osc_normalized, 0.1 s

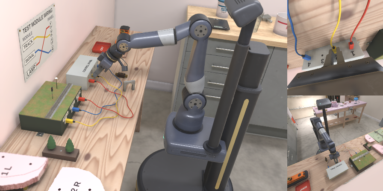R 551 41 51, 57 -1 -82, 1 100 0, 12. Base. Camera 223 1281 771, 6 -84 -54, -99 -13 10

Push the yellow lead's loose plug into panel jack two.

[0.001, -0.002, 0.001, 0.009, 0.001, -0.004, 0.56, -0.003, 0.000, 0.000]
